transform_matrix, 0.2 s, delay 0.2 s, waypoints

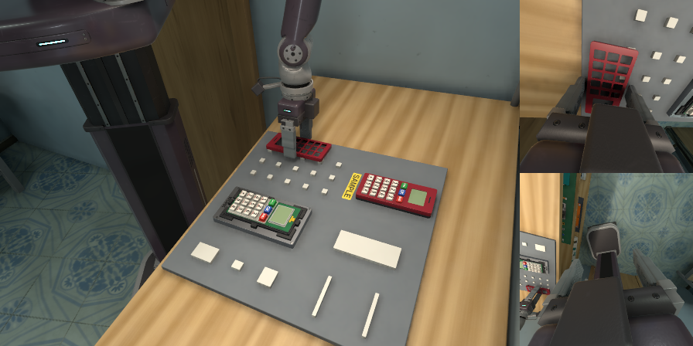R 340 -76 287, 0 0 -100, 0 -100 0, 94. L 23 447 31, 9 -4 -100, 87 -48 10, 76. Base. Camera 716 427 572, -74 -9 -67, -1 99 -12
right matrix: 1.000 0.000 -0.001 0.340 0.000 -1.000 -0.001 -0.076 -0.001 0.001 -1.000 0.287; gripper: 0.094
left matrix: 0.482 0.871 0.091 0.023 0.876 -0.481 -0.038 0.447 0.011 0.098 -0.995 0.031; gripper: 0.076
base: 0.000 0.000 0.000

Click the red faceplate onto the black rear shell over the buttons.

right matrix: 1.000 0.000 -0.001 0.341 0.000 -1.000 0.000 -0.077 -0.001 0.000 -1.000 0.287
left matrix: 0.482 0.872 0.091 0.022 0.876 -0.481 -0.036 0.447 0.012 0.097 -0.995 0.032; gripper: 0.056
base: 0.000 0.000 -0.001
